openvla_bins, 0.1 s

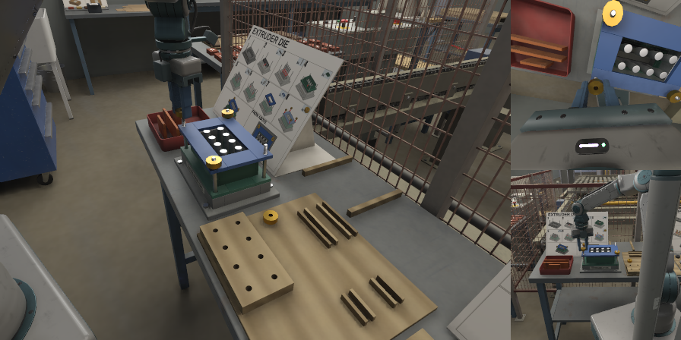R -166 -136 687, -3 82 57, 72 42 -56, 27. Base. Camera 427, 3 -82 -57

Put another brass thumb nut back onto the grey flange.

128 129 129 128 128 128 42 128 128 128
